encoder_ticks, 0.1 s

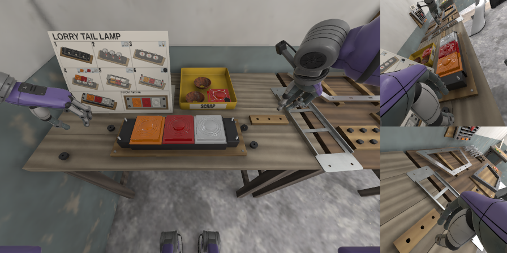R joints 137 59 -122 112 -108 89 -56, 481 -323 99, -4 15 -99, 31 -94 -16, 17, tips 15 31 124, 24 63 125, 6 63 125, -10 40 66. L joints 139 90 -117 108 120 -65 -58, 397 340 113, 0 0 -100, -37 93 0, 38, tips 15 -20 125, 24 -73 125, 6 -73 125, -10 -40 66. Torso joints 441. Base. Head 0 54. Camera 155 0 435, 58 0 -81, 0 -100 0
3611,2722,662,3317,820,3060,1407,17,15,31,124,24,63,125,6,63,125,-10,40,66,3625,3070,716,3276,3414,1310,1384,38,15,-20,125,24,-73,125,6,-73,125,-10,-40,66,441,0,0,2048,2047,2666

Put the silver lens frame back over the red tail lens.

3617,2779,654,3253,811,3034,1323,16,15,31,124,24,63,125,6,62,125,-10,40,67,3624,3070,716,3275,3413,1310,1384,38,15,-20,125,24,-73,125,6,-73,125,-10,-40,66,442,0,0,2048,2048,2664
